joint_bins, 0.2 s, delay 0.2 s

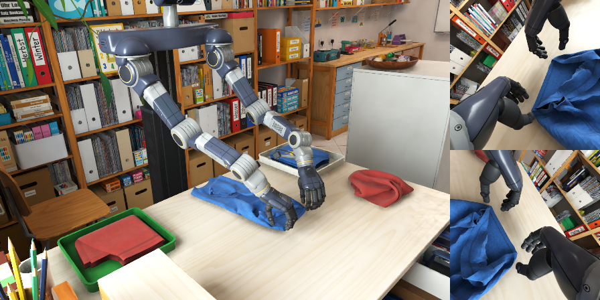R joints -16 48 27 34 8 -50 -50, 681 -63 43, 0 0 -100, 79 62 0, 32, tips 15 23 124, 21 70 125, 4 70 125, -13 71 121, -28 73 109. L joints 10 44 -38 42 39 -45 -22, 670 100 37, -1 0 -100, -86 51 1, 32, tips 15 -23 124, 21 -71 126, 4 -70 125, -12 -71 122, -27 -73 109. Torso joints 632. Base. Camera 1299 -831 717, -70 61 -38, 67 74 -5

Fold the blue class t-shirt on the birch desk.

133 129 128 138 136 108 110 86 128 128 128 128 128 128 128 128 128 128 128 128 128 128 128 134 132 130 133 140 113 106 87 128 128 128 128 128 128 128 128 128 128 128 128 128 128 128 128 128 128 128
